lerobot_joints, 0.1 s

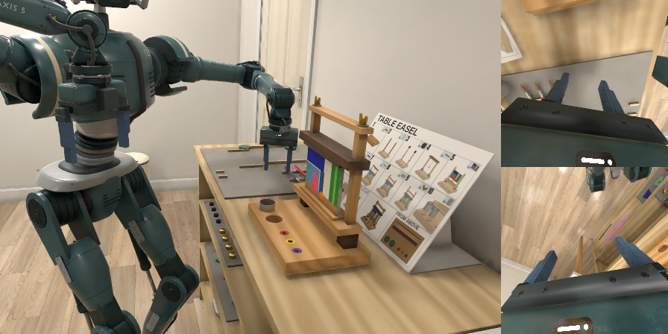R joints -11 125 25 134 122 -74 51, 302 -264 266, 0 0 -100, 0 100 0, 110. L joints 74 65 -84 112 -99 85 -21, 410 296 91, 0 0 -100, -93 -37 0, 56. Torso joints 394. Base. Camera 887 -739 483, -46 83 -33, 87 49 4
{"right_j1.pos": -11.4, "right_j2.pos": 124.7, "right_j3.pos": 24.8, "right_j4.pos": 133.9, "right_j5.pos": 122.2, "right_j6.pos": -74.1, "right_j7.pos": 50.5, "right_grip.pos": 100, "left_j1.pos": 74.1, "left_j2.pos": 65.0, "left_j3.pos": -84.1, "left_j4.pos": 112.2, "left_j5.pos": -99.4, "left_j6.pos": 84.8, "left_j7.pos": -20.6, "left_grip.pos": 51, "t1.pos": 394.3, "forward.pos": 0.0, "left.pos": 0.0, "turn_left.pos": 0.0}

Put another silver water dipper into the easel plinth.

{"right_j1.pos": -11.4, "right_j2.pos": 124.8, "right_j3.pos": 24.9, "right_j4.pos": 133.9, "right_j5.pos": 122.2, "right_j6.pos": -74.1, "right_j7.pos": 50.5, "right_grip.pos": 100, "left_j1.pos": 74.8, "left_j2.pos": 67.7, "left_j3.pos": -82.7, "left_j4.pos": 105.2, "left_j5.pos": -97.4, "left_j6.pos": 85.3, "left_j7.pos": -30.6, "left_grip.pos": 51, "t1.pos": 394.3, "forward.pos": 0.1, "left.pos": -0.2, "turn_left.pos": 0.0}
